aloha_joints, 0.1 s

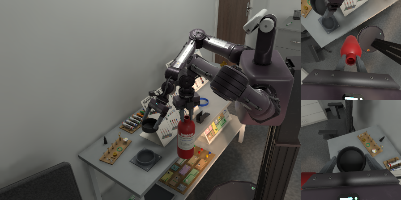R joints 106 29 -118 103 -31 -10 -64, 572 23 209, 46 47 -75, 72 -70 0, 91. L joints 143 36 -118 125 -70 38 110, 374 131 329, -1 0 -100, -91 -42 1, 31. Torso joints 726. Base. Camera 332 1135 1084, 17 -82 -54, -99 -16 -7
[2.503, 0.629, -2.067, 2.190, -1.228, 0.655, 1.920, 0.28, 1.848, 0.506, -2.056, 1.796, -0.539, -0.173, -1.113, 0.83, 0.726, 0.000, 0.000, 0.000]

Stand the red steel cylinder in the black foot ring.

[2.506, 0.630, -2.066, 2.190, -1.229, 0.657, 1.919, 0.00, 1.740, 0.393, -2.080, 1.668, -0.478, -0.206, -1.140, 0.74, 0.727, 0.000, 0.000, 0.000]
